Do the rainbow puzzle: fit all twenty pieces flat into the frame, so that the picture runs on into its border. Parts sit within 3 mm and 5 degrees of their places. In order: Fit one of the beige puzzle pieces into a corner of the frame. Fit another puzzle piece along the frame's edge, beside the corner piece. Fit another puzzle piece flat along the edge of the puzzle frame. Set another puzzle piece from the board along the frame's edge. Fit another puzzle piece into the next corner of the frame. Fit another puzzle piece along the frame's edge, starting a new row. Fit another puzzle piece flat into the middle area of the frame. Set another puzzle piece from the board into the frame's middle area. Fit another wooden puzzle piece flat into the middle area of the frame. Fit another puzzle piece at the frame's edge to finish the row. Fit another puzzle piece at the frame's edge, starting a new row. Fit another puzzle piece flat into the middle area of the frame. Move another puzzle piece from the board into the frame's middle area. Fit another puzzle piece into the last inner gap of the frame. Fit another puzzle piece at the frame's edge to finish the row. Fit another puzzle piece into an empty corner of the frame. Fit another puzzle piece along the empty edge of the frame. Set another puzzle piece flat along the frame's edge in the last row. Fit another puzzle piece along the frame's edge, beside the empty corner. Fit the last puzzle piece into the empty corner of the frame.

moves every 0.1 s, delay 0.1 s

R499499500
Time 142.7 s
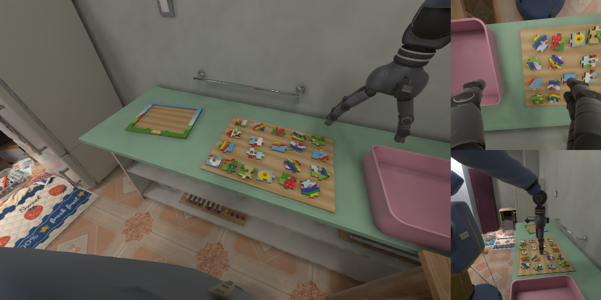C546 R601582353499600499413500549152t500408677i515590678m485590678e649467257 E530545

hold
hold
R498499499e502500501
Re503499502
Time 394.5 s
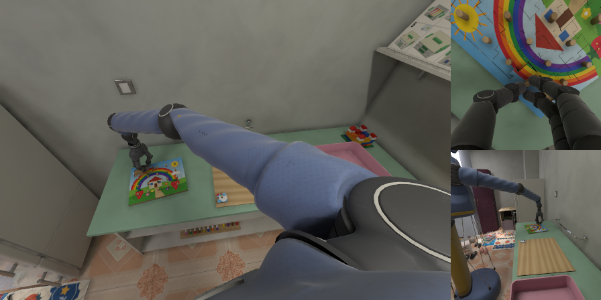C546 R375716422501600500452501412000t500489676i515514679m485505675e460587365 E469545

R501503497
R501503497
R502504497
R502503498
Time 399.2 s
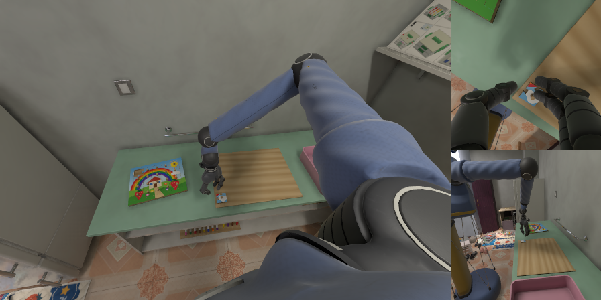C546 R485708376499600500568501573032t500472677i515526678m485527678e572561399 E469545

R522508489500483499500
R510508495500491499500
R502506497500496500500
R499503499500498500500
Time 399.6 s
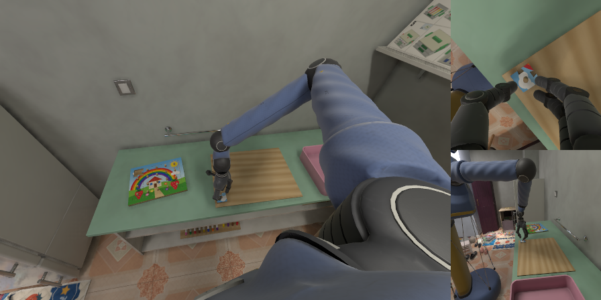C546 R495711372499600499547501588032t500472677i515526678m485527678e581564397 E469545

hold
R500498499
hold
R500500499t500505500i500496500m500495500
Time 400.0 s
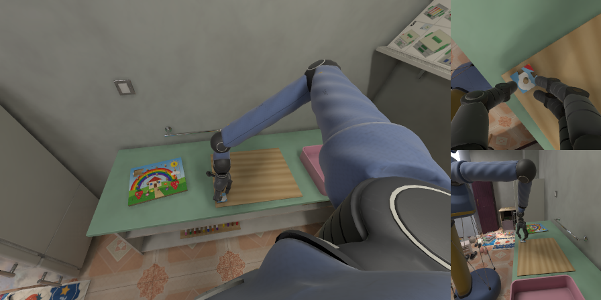C546 R495712372499600499546501589032t500472677i515526678m485527678e581564397 E469545

R500504498
R500507497t500505500i500496500m500495500
R500508498t500505500i500496500m500495500
R500508498t500505500i500496500m500495500
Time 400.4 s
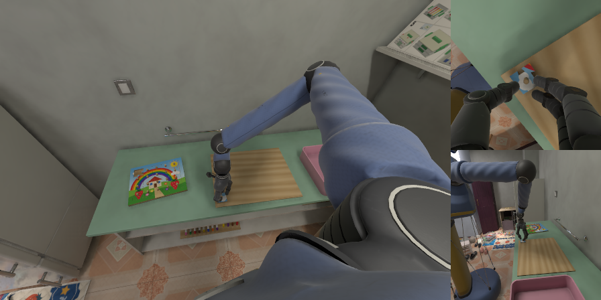C546 R496714371500600499546501589024t500477677i515523678m485522678e581565397 E469545

R500505498t500505500i500496500m500495500
R500502499t500505500i500496500m500495500
Rt500505500i500496500m500495500
Rt500505500i500496500m500495500
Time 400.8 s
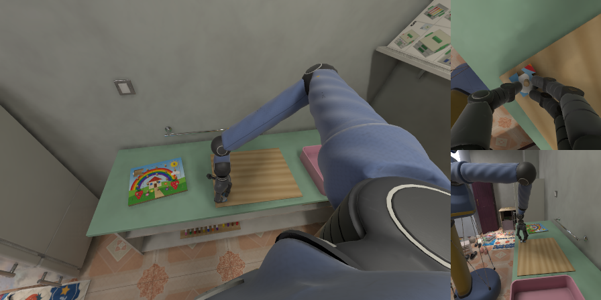C546 R496717371500600499546501589013t500482677i515519678m485517678e580567397 E469545

Rt500505500i500496500m500495500
Rt500505500i500496500m500495500
Rt500501500i500501500m500495500
Rt500501500i500499500m500499500
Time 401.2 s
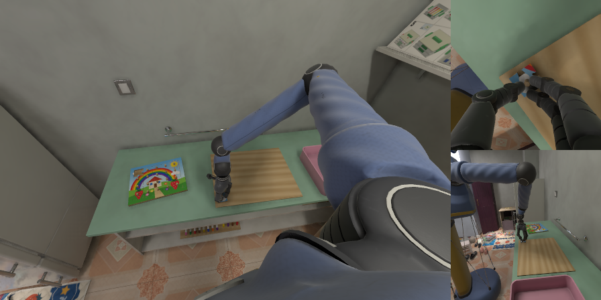C546 R496717371499600499546501589003t500488677i515515678m485511678e580567397 E469545

Rt500504498i500496499m500498499
Rt500508496i500493497m500496497
Rt500510495i500491497m500494497
Rt500509496
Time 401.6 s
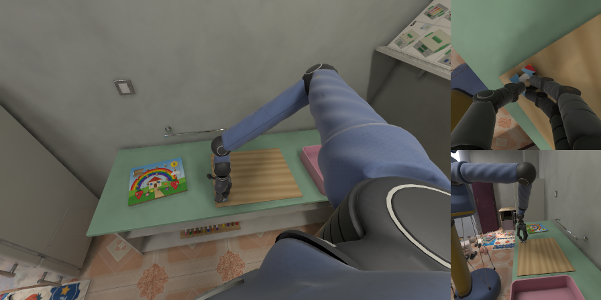C546 R496717371499600499546501589000t500489676i515515678m485507677e580567397 E469545

Ri500491497
hold
R499496498
R499488498
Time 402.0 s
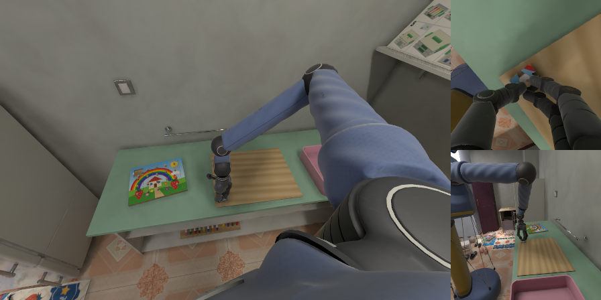C546 R496716371499600499546501589000t500490676i515515678m485505676e580567397 E469545

R495481500500503500500
R482477505500508500500
R468479510500515500500
R456487514500523499500e463498508
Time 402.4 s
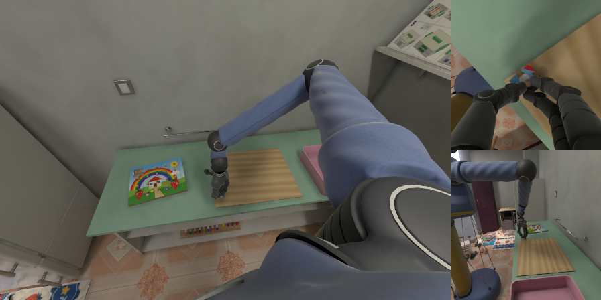C546 R490709373499600500553501585000t500490676i515515678m485505676e579564398 E469545

R450494516500529499500e457502508
R448498517500532500500e459506506
R450499516500533500500
R450498516501534501500
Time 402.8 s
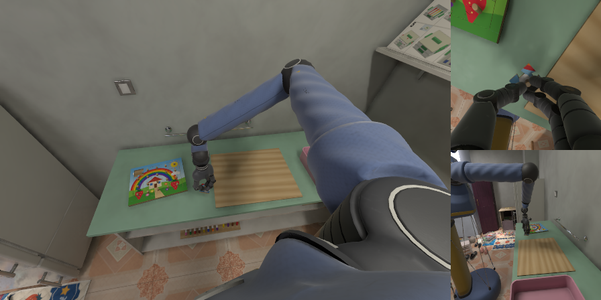C546 R466707381500600499588500547000t500490676i515515678m485505676e557566401 E469545

R449498516501535501500
R449498516501535500500
R448498516501535500500
R449498516501534501500t500506497i500490496
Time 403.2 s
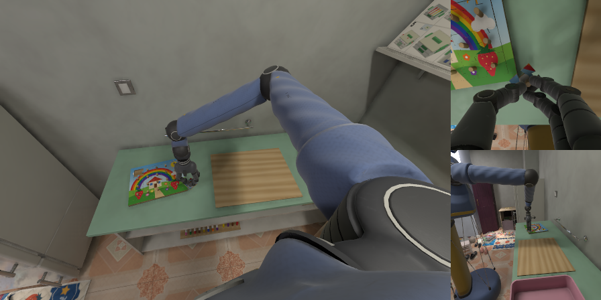C546 R444707389500600500600500495000t500490676i515515678m485505676e539572400 E469545

R449498517501534501500e460511495
R449498517501535501500
R449498516500535500500
R450498516501534500500
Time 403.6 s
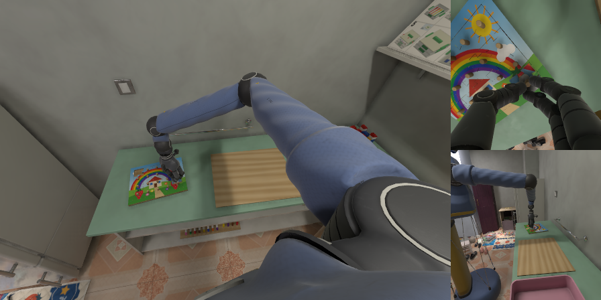C546 R421707397500600499584499445000t500490676i515515678m485505675e520577397 E469545

R449498517501534500500
R449499516501534501500
R449499516501534501500
R450499516501535500500
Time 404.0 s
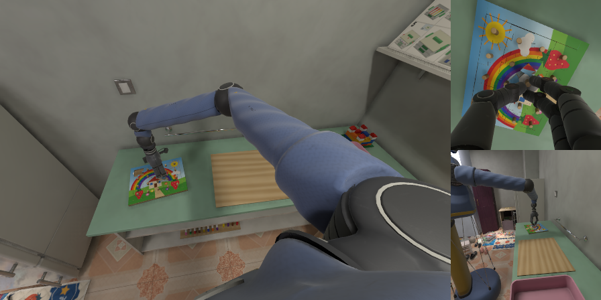C546 R399707405500600499545499411000t500490676i515515678m485504675e499583389 E469545

R450498516502534500500
R453498516502531500500
R457498514502529500500
R468499510502522500500e450502466
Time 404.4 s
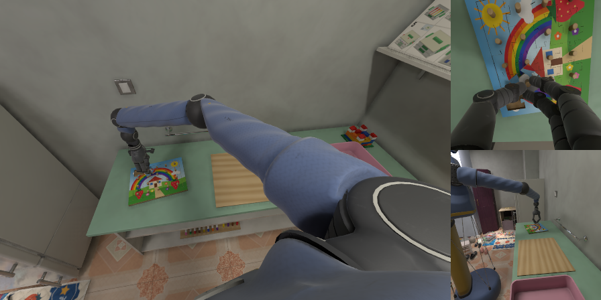C546 R378707412501600499497499400000t500490676i515515678m485504675e474587376 E469545

R479499506502514501500e462500474
R485498506501510501500e469499476
R487499504501510500500e465501471
R486500504501510500500e457504462
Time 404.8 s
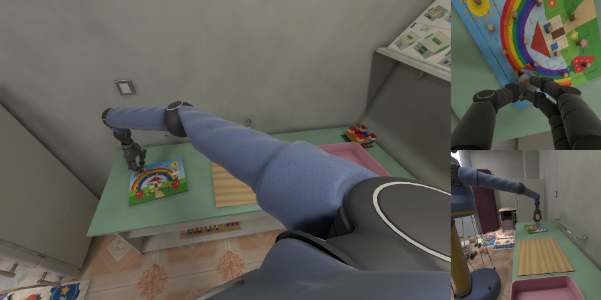C546 R370708415500600499478499402000t500490676i515515678m485504675e460586366 E469545

R485500503501509500500e450508450
R487501501502508501500e458511455
R490500500502507501500e474509468
R495499501501505500500e484506479
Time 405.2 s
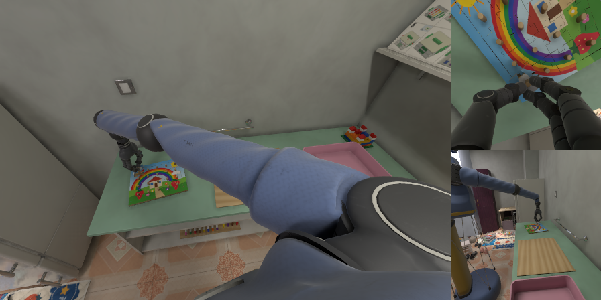C546 R364709418500600500465500406000t500490676i515515678m485504675e445589350 E469545

R495498501501504500500e490505486
R495499500501505500500e495503493
R496501499501505500500e498502497
R499503498501504500500e502498503
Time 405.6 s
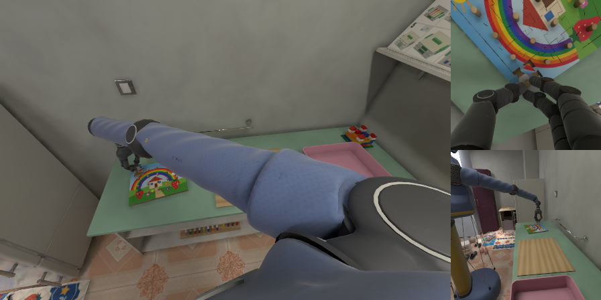C546 R360709419500600500459500409000t500490676i515515678m485504675e442588346 E469545

R502504497500504501500e506491511
R503503497500503501500e507492510
Re502499503
hold
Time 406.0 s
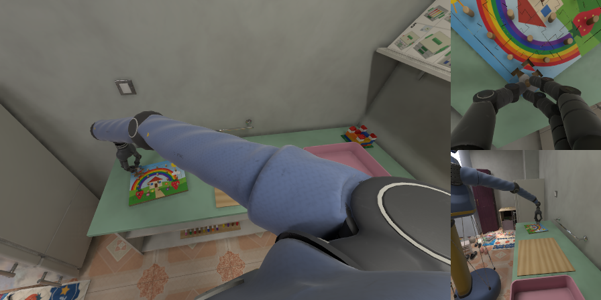C546 R360712418500600500455500411000t500490676i515515678m485504675e444583351 E469545

hold
hold
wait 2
R503499498t500506498i500489496
R505503498500501500500
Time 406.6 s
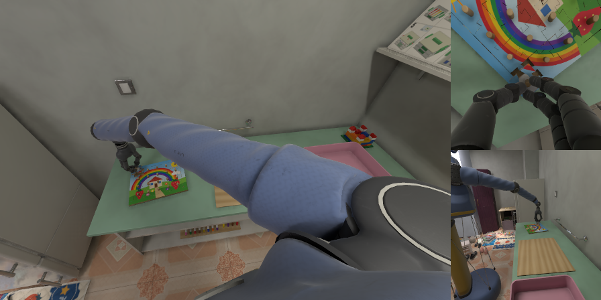C546 R360712418500600500455500411000t500490676i515515678m485504675e444583351 E469545

R507508497500502500500e497522489
R507509497
R505508497e496522487
R504505497500501500500e493526482
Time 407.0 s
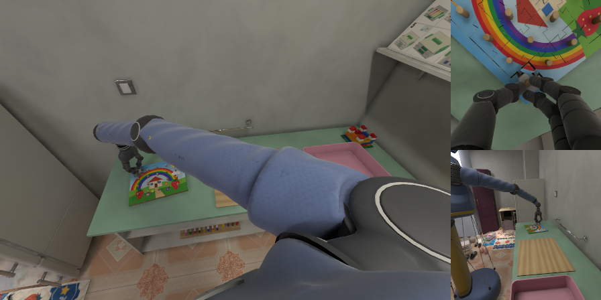C546 R362716418500600500454500411000t500489676i515515678m485504675e444587350 E469545

R503503495e493529478
Re495519485
R503500495
hold
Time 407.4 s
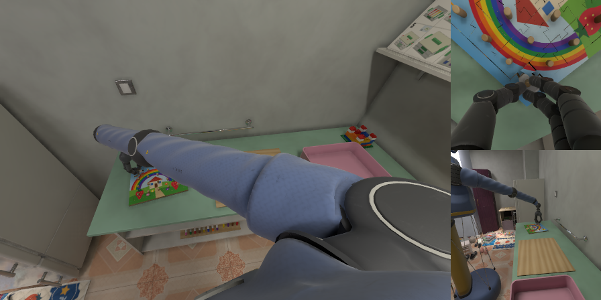C546 R362717419500600500453500412000t500489676i515514678m485504675e442596343 E469545

hold
hold
R503497496e502497505
R502494496e504491509
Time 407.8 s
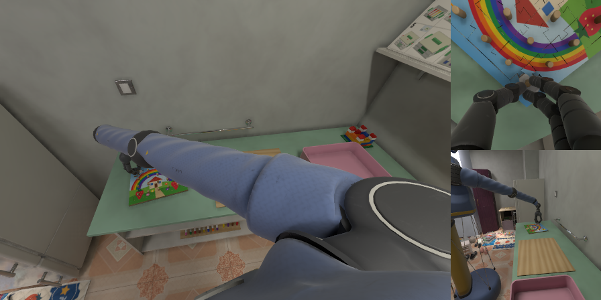C546 R362717418500600500453500412000t500489676i515515678m485504675e442596343 E469545

R502490497e504486512
R503488497e504485512
R501486498e502489507
R499485498e499493502
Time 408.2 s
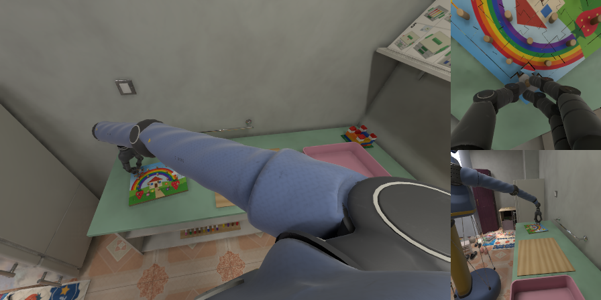C546 R362714418500600500453500412000t500489676i515515678m485504675e444590348 E469545

R499488498e498496499
R500492499e498498499
R502496498e498503497
Re498506496
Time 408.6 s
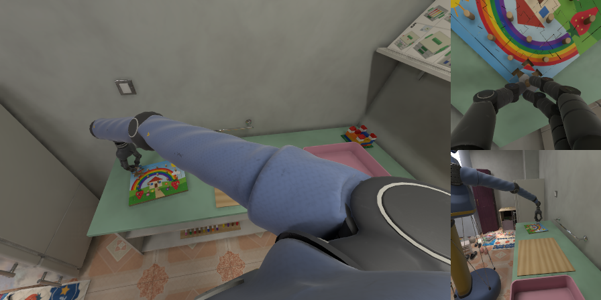C546 R361710419500600500453500412000t500489676i515515678m485504675e444584350 E469545

hold
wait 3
R503498497
R505498496
R505497496
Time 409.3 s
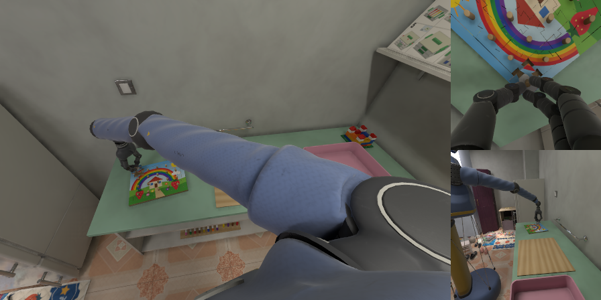C546 R361710419500600500453500412000t500489676i515515678m485504675e444584351 E469545

R504497497
hold
hold
R503504497
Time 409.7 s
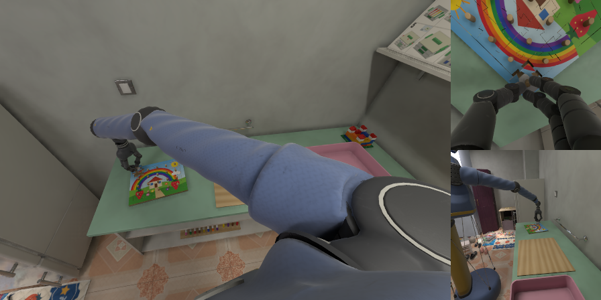C546 R361710418500600500453500412000t500489676i515515678m485504675e445582353 E469545

R504511496
R504513496
R503511497
R503507497
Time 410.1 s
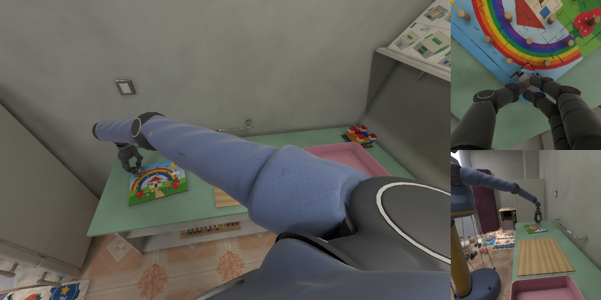C546 R362715418500600500453500412000t500489676i515515678m485504675e445588350 E469545

R503504497
R503502497
R503503497
R503502497
